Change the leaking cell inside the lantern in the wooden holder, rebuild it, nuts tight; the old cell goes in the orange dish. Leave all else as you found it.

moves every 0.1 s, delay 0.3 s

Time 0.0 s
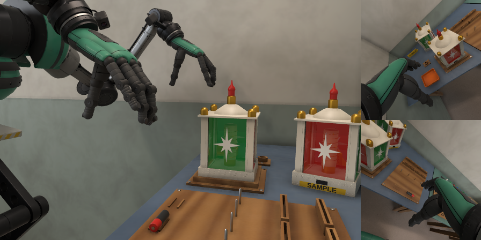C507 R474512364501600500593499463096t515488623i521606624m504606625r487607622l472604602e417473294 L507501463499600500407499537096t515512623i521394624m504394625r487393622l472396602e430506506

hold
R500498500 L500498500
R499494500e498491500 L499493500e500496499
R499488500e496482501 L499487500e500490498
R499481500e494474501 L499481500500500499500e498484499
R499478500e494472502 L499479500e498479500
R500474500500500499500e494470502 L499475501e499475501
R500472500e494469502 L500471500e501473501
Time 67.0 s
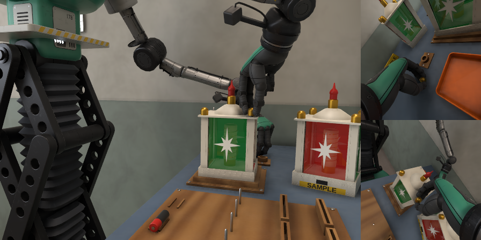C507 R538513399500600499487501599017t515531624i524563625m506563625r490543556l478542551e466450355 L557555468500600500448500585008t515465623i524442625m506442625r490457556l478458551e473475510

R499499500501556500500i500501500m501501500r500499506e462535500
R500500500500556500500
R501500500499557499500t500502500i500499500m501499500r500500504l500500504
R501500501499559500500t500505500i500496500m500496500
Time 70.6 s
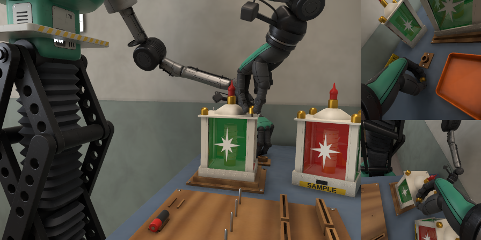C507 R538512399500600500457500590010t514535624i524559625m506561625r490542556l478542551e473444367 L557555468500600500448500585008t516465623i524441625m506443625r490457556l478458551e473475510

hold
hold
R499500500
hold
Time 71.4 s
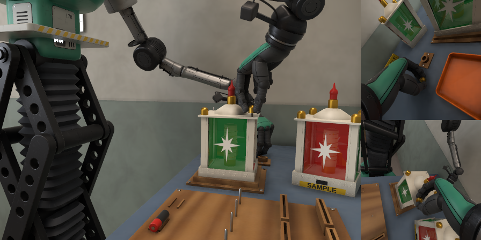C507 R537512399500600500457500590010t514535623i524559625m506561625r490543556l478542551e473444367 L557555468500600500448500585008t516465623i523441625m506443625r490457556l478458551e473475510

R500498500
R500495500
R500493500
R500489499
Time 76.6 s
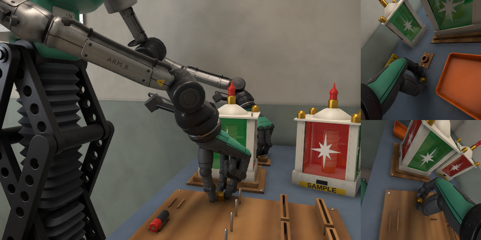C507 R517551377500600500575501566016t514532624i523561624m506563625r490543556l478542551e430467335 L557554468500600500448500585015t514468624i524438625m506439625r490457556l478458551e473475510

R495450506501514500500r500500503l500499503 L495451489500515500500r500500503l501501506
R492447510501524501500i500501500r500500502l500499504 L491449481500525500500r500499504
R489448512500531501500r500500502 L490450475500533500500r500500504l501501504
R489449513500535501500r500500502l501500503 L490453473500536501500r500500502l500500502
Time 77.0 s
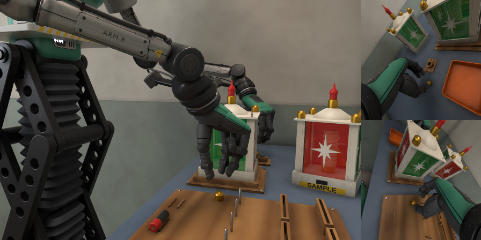C507 R517538378500600500578500563026t515526624i523566625m506567625r490540561l478540555e427464330 L557541467500600500452500588026t515474624i524432625m506432625r490460561l478460555e471473515

R490451514500536500500r500500502 L490455473500537501500r500500502l500500501
R491453517500536500500r500500502 L490456473500537501500
R494462527500531500500r500500502l500500501 L490459472500537501500
R498473537500525501500 L491465469500537501500
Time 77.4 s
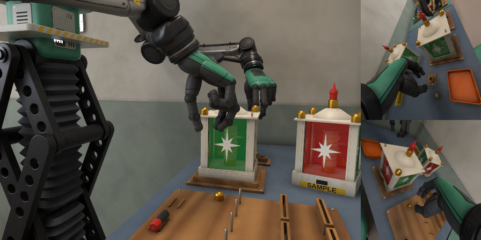C507 R512517383500600500597500523026t515526624i523567625m506567625r490540564l479539559e419464328 L552521457500600501495499600026t515474625i524432625m506432626r490460565l479461559e478468517

R502491544500514501500 L491477465500537501500
R505503544499506501500e524513535 L492488462500537501500
R505508536e518507525 L492499459500537500500
R504506525 L493506458500535500500
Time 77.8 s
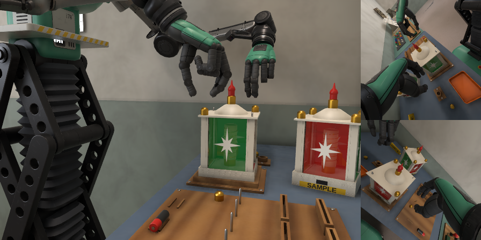C507 R511503394501600501599499483026t515526624i523567625m506567625r490540566l478539560e423472339 L548506446500600500545499589026t515474625i524432625m506432626r490460566l479461559e490463509

R501504512 L494508465500528500500
L496505476500519500500
L497502489500510500500
L499501497
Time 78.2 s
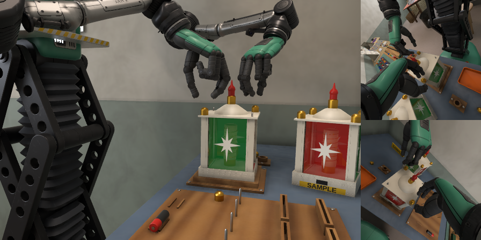C507 R513506407500600500598500481026t515526624i523567625m506567625r490540566l478539560e431476350 L545506429500600500583500557026t515474625i524432625m506432626r490460566l479461559e500458491

hold
hold
R500504500 L501504501500499500500
R500509500 L501508501
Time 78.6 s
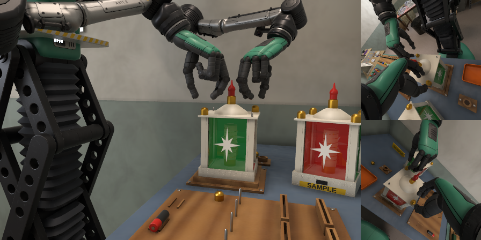C507 R513506407500600500598500481026t515526624i523567625m506567625r490540566l478539560e431477351 L544508425500600500589500545026t515474625i524432625m506432626r490460566l479461559e503455482

R499513500501499500500 L502511501
R499514500 L502512502
R499513500 L501511502
R500510500 L500510501
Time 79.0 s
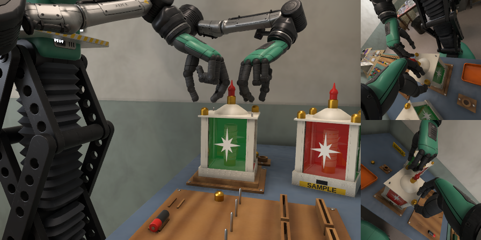C507 R513508408500600500598500481026t515526624i523567625m506567625r490540566l478539560e431477351 L544510425500600500589500546026t515474625i524432625m506432626r490460566l479461559e503455482

R500507501 L500507500
R500505500t500501500i500497500m501498500 L500505499t500496500i500502500m500503500
Rt500504500i500495500m501496500 Lt500494500i500504500m500505500
Rm500496500 Lt500494500m500505500
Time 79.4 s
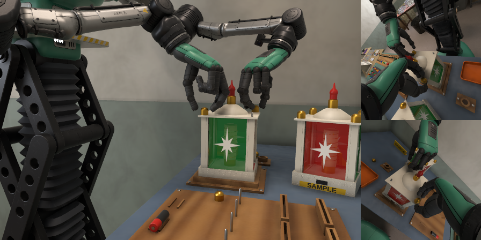C507 R513513408500600501598500482026t515526624i523567625m506567625r490540566l478539560e429477351 L545514426500600500589500546026t515474625i524432625m506432626r490460566l479461559e502455481

Ri500495500m500496500 Lt500495500i500504500m501506500
Rt500503500i500495500m500496500 Lt500495500i500504500m501506500
Ri500495500m500496500 Lt500495500i500504501m500506500
Rt500503500i500495500m500495500 Lt500500499i500504500m500500499
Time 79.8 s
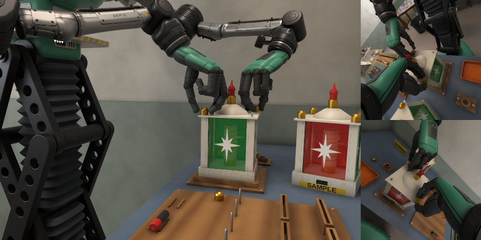C507 R513514407500600501598500482018t515530624i523563625m506563625r490540566l478539560e429478351 L545515426500600500589500546016t515468625i524436625m506437626r490460566l479461559e502456480

Rt500503500i500500499m500495500 Lt500497499i500501500m500503499
Ri499497498m500499499 Lt500490497i499504498m500507497r500500499l500500499
Rt501510497i499493497m499496497r500500498l501500498 Lt501483495i499507497m499510496r500500497l500500497
Rt501513496i499491498m499495497r500500497 Lm499510496l501500497
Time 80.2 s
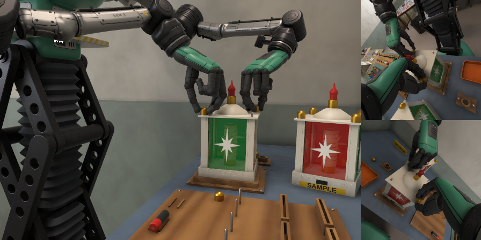C507 R513514407500600501598500482013t515531624i524559626m507559626r490540566l478539560e429477351 L545515426500600500589500546013t515467625i524439626m507439626r490460566l479461559e502456480

R499500501500496500500i499492498l501500497 L500499501500496500500r500500497
R500500501500476500500t501512496i498492498m500494498r500500497 L499500500500476500500r500500497l501499498
R500500501500453500500r500500497l501500497 L499500500500453500500l500500498
R500499500500440499500t501513496m500493498r500500497 L499500500499440500500t502483494i498507498m499510496r500500497l500500498
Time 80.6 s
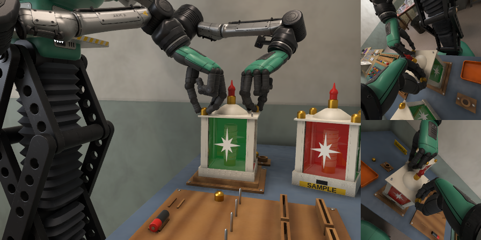C507 R513514408500600501598500482010t515533624i524558625m506559625r490540564l479539558e429478351 L545515426500600500589500546010t515465625i524440625m506440626r490460563l479461557e502456480

R500499500501438499500t501515495i498491497m500493497r500500497l500500498 L499499500499438500500t503481493m499511495r500500497l500500498
R500500499501440499500t501517494m500492496r500501497l500500498 L499499500499440500500t504479492i498508497l500499498
R501500499501443499500t501518494i498490496m500492496l500500498 L499499499499443499500m500511495r500499497l500499498
R501500499501444500500r500501498l500501498 L499499499499444499500i498509497l500499498
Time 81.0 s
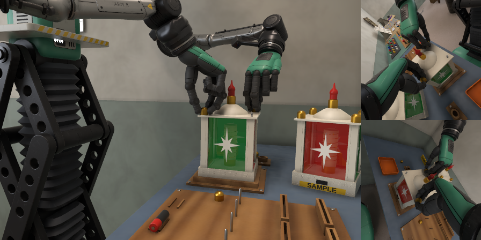C507 R513514408500600499589501545009t516533624i524557626m506558625r490540560l479539555e430470339 L545515426500600501543499590009t514465624i524441625m506441626r490460560l479460554e495464493

R501500499501444500500 L499499499499444500500e463521505
R501500499501442500500 L499499499499442500500r499499499l500499499
R501500499501439499500t500518494r500501499l500501499 L500499499499439500500
R501499500501450500500 L500498499500450499500t502483494i498508497m500510495r499499499
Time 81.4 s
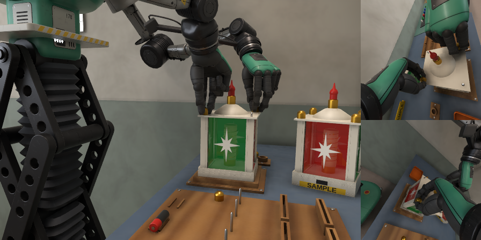C507 R513514408500600499530501595008t516534624i524557625m506558625r490541558l479540552e441459333 L544515426500600501465499594008t515464624i524440625m506441626r490459557l478459552e480473505

R501499500501473500500 L500498499500473499500t502484495m500509496r500498499
R500499500500491500500t500509497i499495498m500496498 Lt501492498i499504499m500505498r500499500
Rt500500499i500499500m499500500r500499500l500499500 Lt500499500i500500501m499500500r500501500
R500499500501513499500t500499500i500501500m500501500 L501499500500513503500t500500499i500499500m500499500
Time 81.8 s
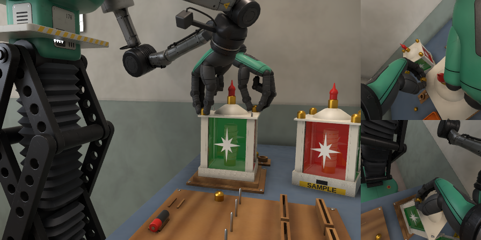C507 R513514408500600501459499591008t516534624i524557625m506558625r490542557l478541551e455455343 L544515426500600500412500547008t515464624i524440625m506441626r490458556l478458551e466482499

R499499499505537497500t500499500i500502500m500502500 L501499500500537507500t500501500i500498500m500498500
R499499499506554496500t500499500i500502500m501502500 L502499500500553507500t500501499i500498499m500498499e538479518
R498499499504557498500t500498500i500502500m500503500e453513470 L501498499500557504500t500502500i500497500m500498500
R499498501502555499500i499503500m500503500e458516485 L500499499500556502500t500505500i500496500m500496500r500501502l500501503
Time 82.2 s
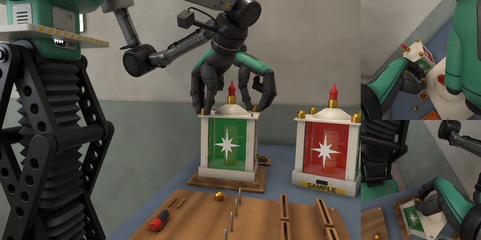C507 R513514408501600501468499595012t516532624i524559626m506559625r491541557l478540551e456455344 L544515426498600500416498555012t515466625i524439626m505440626r490458556l478458551e466482498

R499499501501554500500t500499500 L500500500500555500500i500498500m501497500r500501506
R500499502500553500500r500500501l500500501 L500500501500554500500t500503500m501498499r500501505l501502506
R500499502500555500500i500502500m500501500r500499502l501500503 L499500500500555501500i499501500l500501503
R501499502500558500500t499500500i500498499m500499500r500500509l501499507 L500500500500558501500t500498500m500502500r500500505l501501505
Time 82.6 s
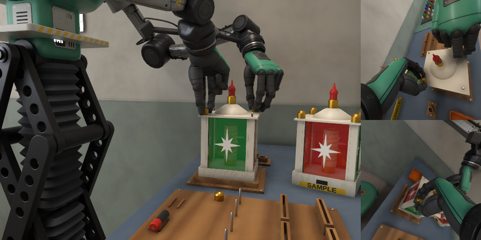C507 R513514407506600502544495590017t516530624i524562626m506563625r491541557l478540551e438461333 L545515425494600505479494598019t515470625i524435626m506436626r490459557l478459552e481473502

R501500501501561502500t499504500i500494499m500495500l501499507 L500500500497561500500t500494500i500505500m500505500
R502500500503562505500i500495500 L500500501494561500500i500505500m500505500
R501500499503546505500m500495500 L500500501494545500500t500495500i500506500m500505500
R500500499501522503500t500501500i500501500m500500499 L500500501497521500500t500496498i499502499m500502499
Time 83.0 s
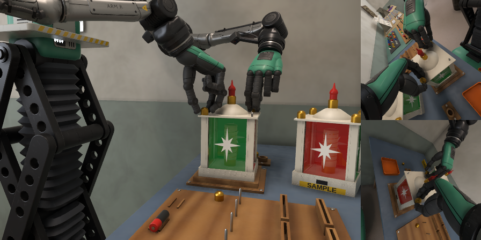C507 R513514408506600498594495533018t516530624i523562625m506563625r491540562l479539556e427472339 L545515426499600507555495583020t515471625i524436625m506436626r490460564l478461558e495464493

R500501500499488501500t502509497i499497498m500497498r499500499l500500499 L499501500499488500500t501488496i499504498m500505497r500500498l500500498
R499501501499459500500t502516495i499493497m500494497r499500497l500500497 L499501500500459500500t501482493i498508496m499509495r500500497
R499500500500442499500t503519494i498491497m500492497l501500497 L499500500500442500500t501484495i499506498m499507497l501500497
R499500500501437499500t502518494r500500497 L499499500499437500500t502483494i499506498m500507497r500500497
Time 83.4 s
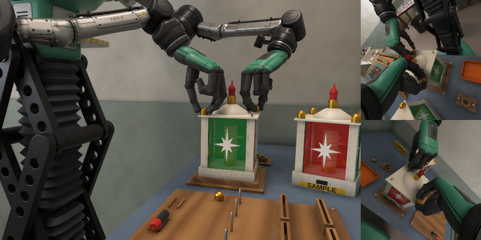C507 R513514408500600501599500484013t515532624i524560625m506560625r491540566l479539560e425480355 L545515426501600500588500547012t516466624i524440625m506439626r490460566l479461560e502456481

R500500500501438500500i498491497r500500497l501501497 L499498500498438500500t502483494m500507497r500500497l501499497
R501500500501439500500t501517494 L500499500498439500500t502482494i499508498m500509497e458525530
R501500499501439500500r500500497l500500498 L500499500499439500500m499509496r500500497l500500498
R501500499501438499500t500517494r500501497l500500498 L499499500499437499500l500500498e458524505
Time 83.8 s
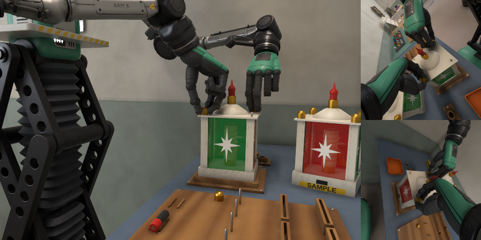C507 R513514408500600500582500558009t516534624i523559625m506558624r490540562l479539556e428472340 L545515426500600501529499596009t515465624i523441625m506440625r490460562l479461556e492466496

R501500500501437499500 L500499499499437499500i498508497r500499497l500500498
R500500500501436500500 L500499499499437499500
R500499500501451500500r500501498l500501498 L501498500500452499500t501484494l500499498
R500500500501474500500t500516494i499491497 L501498501500475499500r500499499
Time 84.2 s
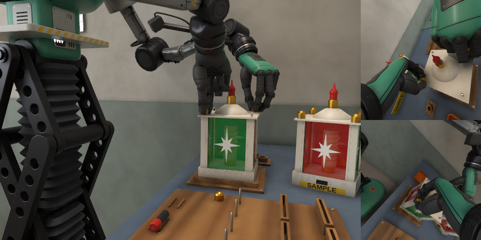C507 R513514407500600499511501599009t516534624i523559625m506558625r490541559l479540553e442462337 L544515426500600500447500585008t516464624i524441625m505440625r490460559l479460553e476476505

Rt500508498i499496499m500497499r500500499l500500499 Lt500492498i499504499m500504499l500499500
Rt501500500i499500500m500499500r500499501l500499501 Lt500499500i501500500m500499500r500500501l500501501
R499499500501516499500t500499500i500501500m500501500 L501498500501516503500t500501500i500499500m500499500r500501501l500501501
R499499499505540498500t500498500i500502500m500501500r500500501 L502499500501540507500t500501500i500499500m500498500
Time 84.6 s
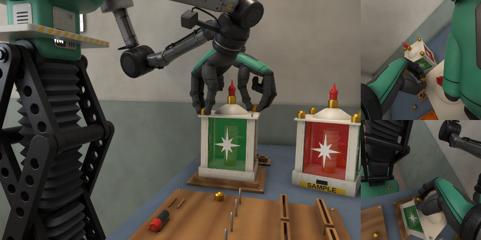C507 R513514408500600501457499590009t516534624i524559625m506559625r490542557l478541551e455458346 L544515425500600499411500545009t516464624i523441625m505441625r490459557l478459551e464483496

R499499499506556497500t500499500i500502500m500502500 L502498500500555507500t500502500i499498500m500498500e540478518
R498499499504559498500t501498500i500502500m500502500 L501498499500559504500t499502500i500497500m500497500
R499498500501557499500t501499500i500502500e458513483 L500498499500558502500t499502499
R499498502501556500500i500501500 L500499500500557501500
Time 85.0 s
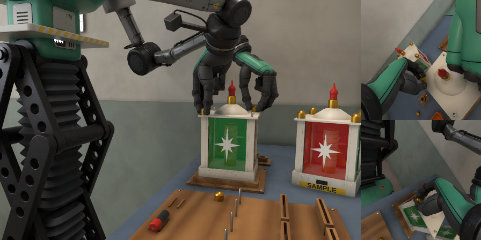C507 R513514408503600504489497599014t516532624i523561625m506561625r490541558l478540552e450460342 L545515426495600502430495572013t516467624i524439626m505438625r490459558l478460552e470480500

R500499503501556500500m500500499 L500500500499557501500t500501500r500500502l501500502
R500498502500557499500 L500500500499558501500t500502501m501500500r500502503l501501504
R501498501500559500500t499502500i500497500m500497500r500499508l501499507 L500499500499560500500t500499501i500503500m501503500r500500508l501501507
R502498501502562503500t499504501i500495500 L500499500496561500500t500496500i500505500m501505500
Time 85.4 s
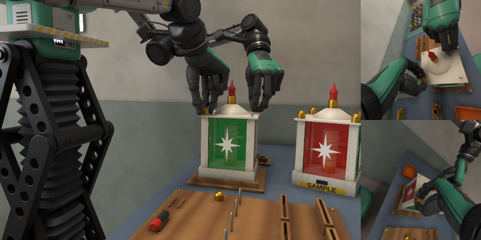C507 R513514407506600501563495577017t516531624i523563625m506563625r490541558l478540552e432466334 L545515426495600506502494600018t515469624i524436625m505436625r490459558l478460553e485471500

R502500500504559506500i500495500m500496501 L500500501493558500500t500495500i500505500m500505500l500500503
R501500500503540504500t499500500i500498500m500499500 L500500501494539501500t500498500i500501500m500501500
R500500500500513502500t501507497i500497498m500497498l500501500 L500500500498513501500t500491497i499503498m500503498r500500499l500500499
R500500500499479500500t502515495i499494498m500494497r500500497l500501498 L499500500500479500500t501484494i498507497m500506496r500500497l501500497
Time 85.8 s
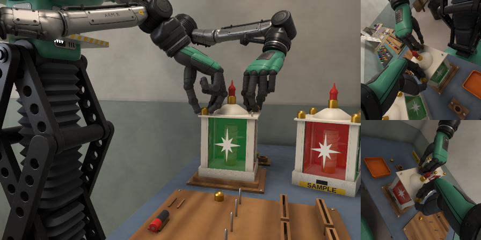C507 R513514408503600499600497506013t515532625i523560626m506560625r490540565l479538559e424478348 L545515426500600504575497566013t515468625i524439626m506439625r490460566l479461559e498461487

R500500500500453499500t503519493i499492497m499492496l501500497 L499500500500453500500t501487495m500506497
R499499500500440499500t503517494m499494497r500500497l501501497 L499499500499439500500t501487496r500500497l501500497
R499498500501437499500t502518493i498492497m500494497r500500497 L499498500499436500500t502486495i499507498m500506498r500500497l500500497
R500498500501438500500t500517494r500500497l500500498 L499498500499437500500t502483495i499508498m499507498e456528535
